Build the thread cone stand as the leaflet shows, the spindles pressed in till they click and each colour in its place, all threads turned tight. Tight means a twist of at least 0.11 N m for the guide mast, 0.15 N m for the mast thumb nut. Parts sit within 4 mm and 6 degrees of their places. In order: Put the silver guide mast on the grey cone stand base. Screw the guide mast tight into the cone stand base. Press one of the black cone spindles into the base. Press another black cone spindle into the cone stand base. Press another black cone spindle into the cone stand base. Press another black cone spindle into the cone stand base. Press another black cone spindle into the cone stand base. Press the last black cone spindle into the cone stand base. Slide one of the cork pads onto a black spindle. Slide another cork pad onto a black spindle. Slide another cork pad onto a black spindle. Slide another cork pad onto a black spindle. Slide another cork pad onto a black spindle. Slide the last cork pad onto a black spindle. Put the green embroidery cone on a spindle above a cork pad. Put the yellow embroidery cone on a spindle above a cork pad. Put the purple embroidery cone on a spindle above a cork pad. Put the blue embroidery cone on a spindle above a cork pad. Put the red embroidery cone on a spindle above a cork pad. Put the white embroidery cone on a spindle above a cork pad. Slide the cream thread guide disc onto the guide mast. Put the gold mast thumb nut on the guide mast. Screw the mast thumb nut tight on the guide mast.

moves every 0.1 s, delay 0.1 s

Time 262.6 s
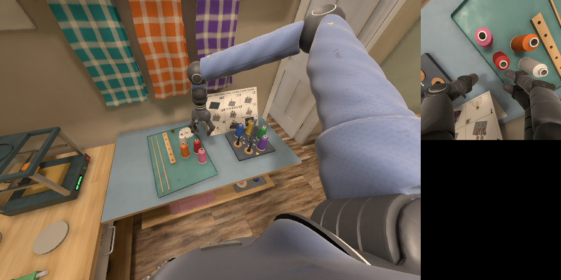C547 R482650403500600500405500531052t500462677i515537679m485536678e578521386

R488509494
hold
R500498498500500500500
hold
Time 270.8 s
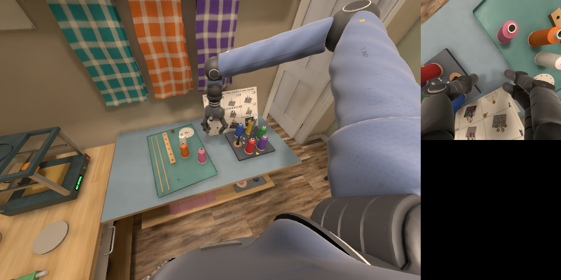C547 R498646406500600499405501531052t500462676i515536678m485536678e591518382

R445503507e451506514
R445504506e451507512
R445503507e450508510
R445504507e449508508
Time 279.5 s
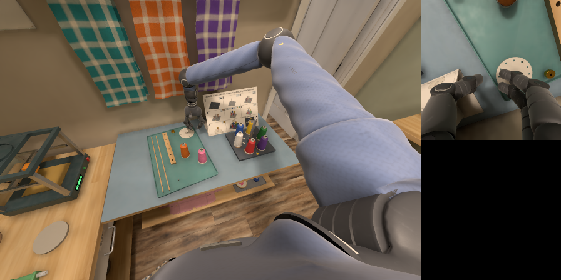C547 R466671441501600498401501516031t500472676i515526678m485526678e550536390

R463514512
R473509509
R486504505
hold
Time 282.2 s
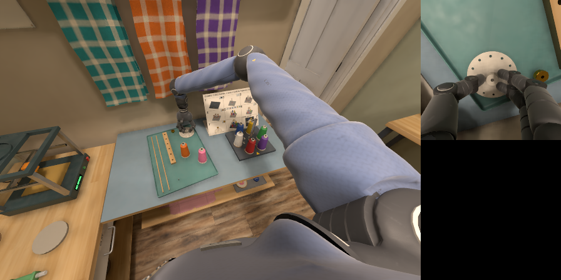C547 R454683445500600500401500514021t500478676i515521678m485521678e536546390

Rt500505498i500496499m500496499
Rt500512495i500491497m500492497
R500496498t500514494i500489496m500490496
R501481498t500511496i500491497e498491499
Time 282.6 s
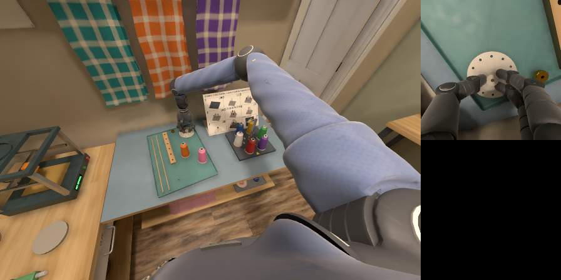C547 R454683445500600500401500514014t500482675i515518677m485519677e536546390

R503464496e503477499
R510454490500498500500t500511496m500490497e516472500
R519454484500496500500t500510496e527473500
R528461478499493500500t500511496i500491497e536472498
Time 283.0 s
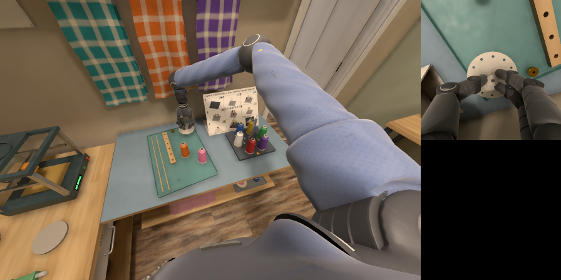C547 R458669442500600501401499512013t500482675i515517677m485518677e546534390

R534471474499490499500t500513495i500490496m500489496
R539474475499488499500
R542476478499488500500t500512495
R545477483499488500500t500511496i500491497e545482492
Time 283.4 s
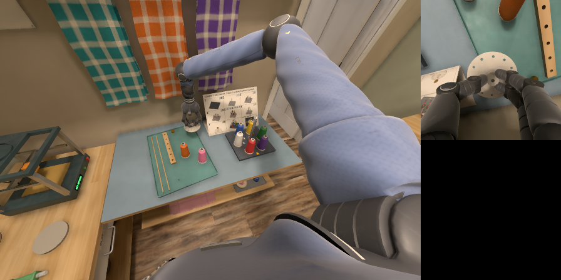C547 R473656433500600501400500497012t500483675i515517677m485518677e566523388

R547477488499488499500e542481490
R547476492499489499500e539483489
R548476496499489499500t500510496i500492497m500491497e540484487
R548476499499489499500e539485486
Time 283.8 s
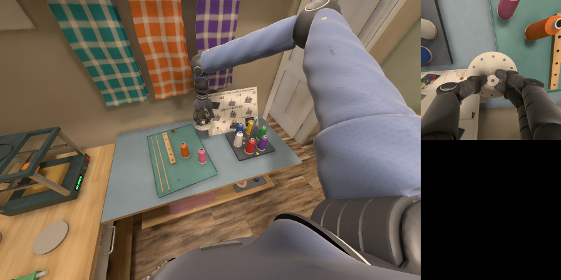C547 R495645428499600501402500478012t500482675i515517677m485518677e585514382

R549476500499489499500i500493497e538487485
R548476501499488500500e537488484
R548476502499488500500e536489483
R547476502500489499500e534490482
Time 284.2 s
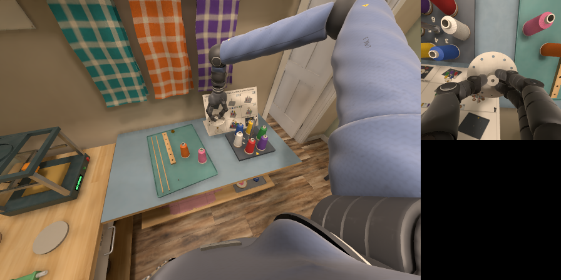C547 R514637429499600500407499463013t500482675i515517677m485518677e603508374

R547476501500489499500e532491482
R548476501499489499500e532492481
R547476502499489499500e530493481
R547477502500489499500e529494480
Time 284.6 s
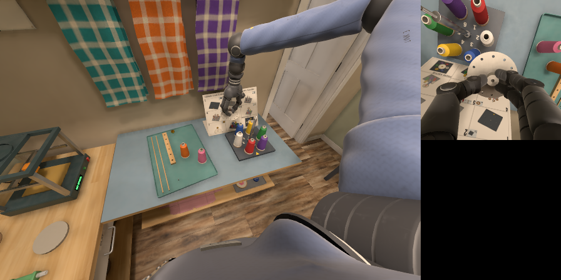C547 R538626431499600500416499446013t500482675i515517677m485518677e618503365

R545476501500489499500e527494480
R538480501500491499500e522496484
R528484501500493499500e514497489
R515491500
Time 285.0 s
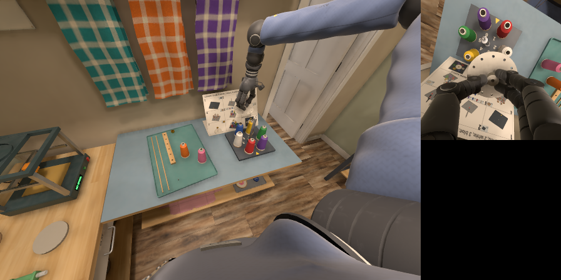C547 R553618432499600500423499436013t500482675i515517677m485518677e628501356

hold
hold
hold
R512499485
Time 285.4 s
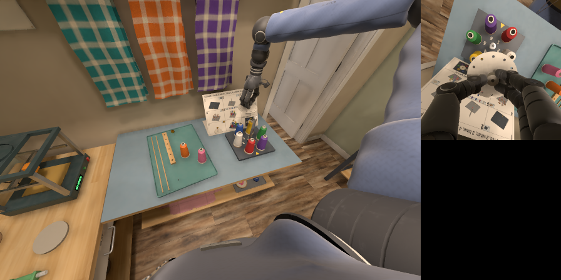C547 R556617432500600500425500434013t500482675i515517677m485518677e629500356

R525501472
R528502469
R522503474e524509483
R512505485
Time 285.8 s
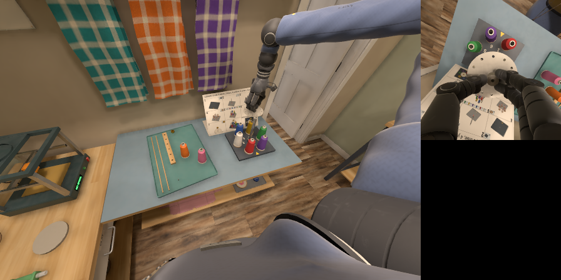C547 R566618421500600501425500434013t500482675i515517677m485518677e641505347

R503508493
R499509498
R499507499t500508497i500494498m500492497
R500503498t500506498i500496499m500494498
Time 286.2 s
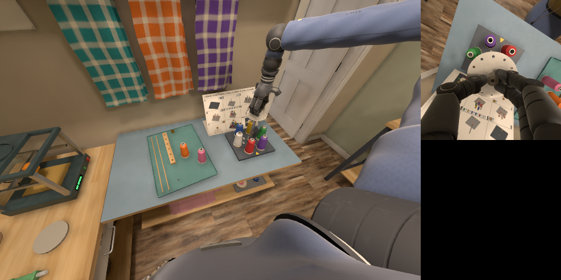C547 R567622419500600500425500434013t500482675i515517677m485518677e643506347

hold
hold
hold
R499498499
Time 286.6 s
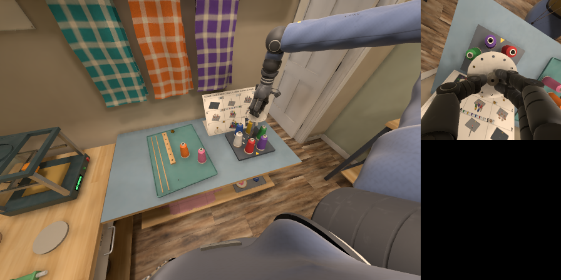C547 R567623419500600500425500434013t500482676i515518677m485518677e643507347

hold
R499498499
R499498499
hold
R499498499t500505498
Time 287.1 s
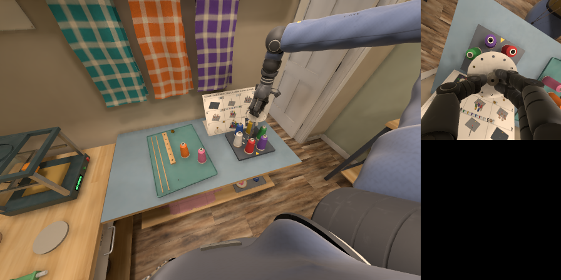C547 R567623419500600500425500434013t500482676i515518677m485518677e643507347

Ri500496499
hold
R499502499500497500500
R499509499500493500500
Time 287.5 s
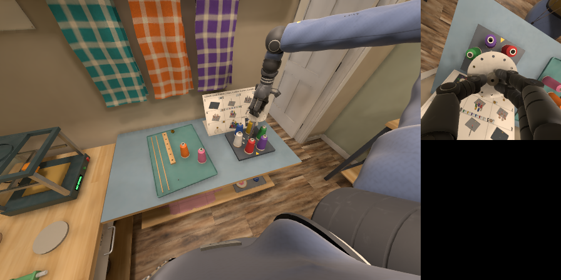C547 R567623420500600500426500433013t500482676i515518677m485518677e643507347

R499513499500492500500
R499512499500494500500
R499508498t500503499i500498499m500497499e503511502
Rt500499500i500499500m500500501
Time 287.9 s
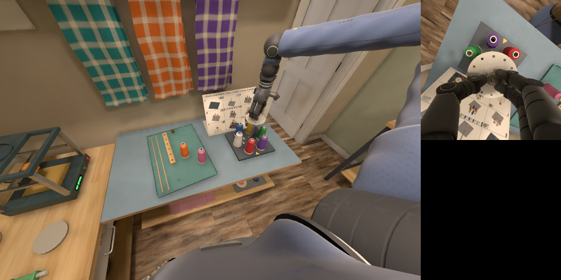C547 R567629420500600499432500427014t500482676i515518678m485518677e642510349

Rt500498500i500501500m500502500
R499499499t500497500i500503500m500503500
Rt500497500i500504500m500504500
Rt500497500i500504500
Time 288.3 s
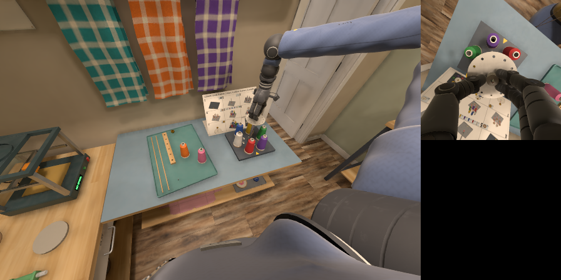C547 R567629420500600499432500427019t500479676i515520678m485521678e643510349

Rt500497500i500503500m500503500
Rm500503500
Rt500498500
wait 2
R499482498
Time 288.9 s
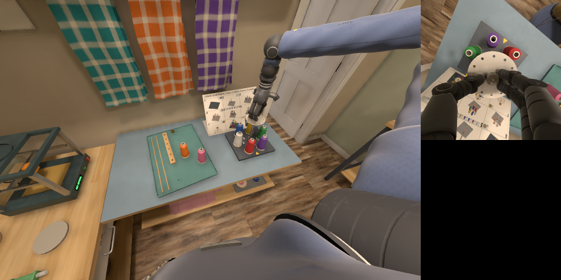C547 R567628419500600499432500427025t500475676i515523678m485524678e643510349

R496468499500499500500
R484471501500497500500
R472484503500494500500t500496500i500504500m500503500e479487513
R464498505500488500500t500496501e472489519
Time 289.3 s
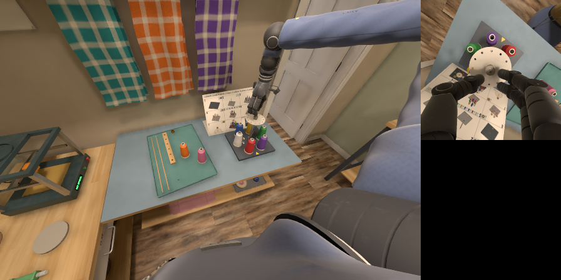C547 R559619421500600500437499422029t500473676i515525678m485526678e638505350

R461507507500483500500
R462512506500481500500
R463514505501480500500
R464514505501480500500
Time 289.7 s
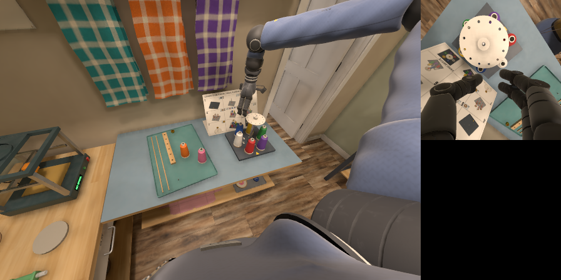C547 R543625424501600499462500407033t500471677i515527678m485527678e625502359

R463513505501481501500e472508521
R462514505500481501500e474515522
R463514505500481501500
R463514506501481501500
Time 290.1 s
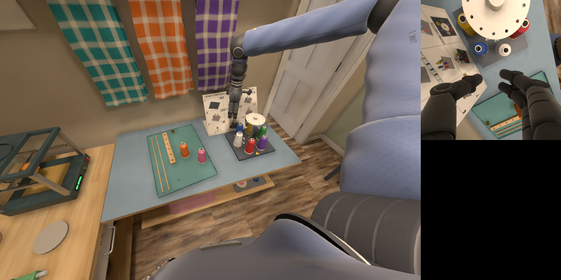C547 R529631427500600499487499401033t500471677i515527678m485527678e612506369

R463514505501481500500
R462514505501480500500e471517519
R462513505501480501500e473521518
R464515506500481501500
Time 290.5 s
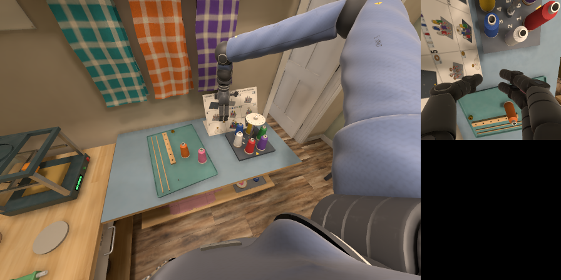C547 R513638430501600499517499401033t500471677i515527678m485527678e599511377

R463514506500481501500
R462514505501481500500
R462513505501481500500
R463514505501481501500
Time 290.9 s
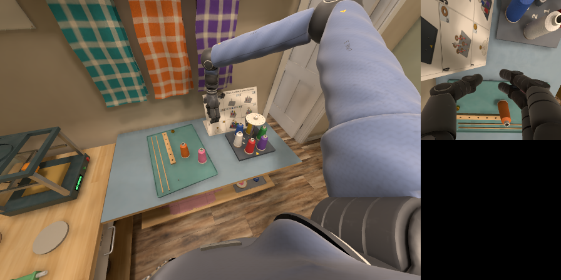C547 R495646433501600499548499412033t500471677i515527678m485527678e583513382

R463514505501480501500e466515511
R463514505501481500500e467521511
R463514505500481500500
R463514506500481501500
